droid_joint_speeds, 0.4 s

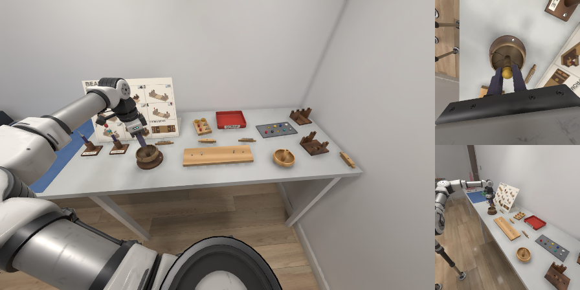R joints -83 110 92 87 69 89 -134, 681 339 112, 0 -1 -100, 76 65 0, 20. Torso joints 545. Camera 253 4 521, 72 4 -69, 5 -100 0

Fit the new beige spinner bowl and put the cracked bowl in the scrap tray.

[-0.01, 0.06, 0.05, 0.01, -0.06, -0.06, -0.82, 0.92, -0.003]
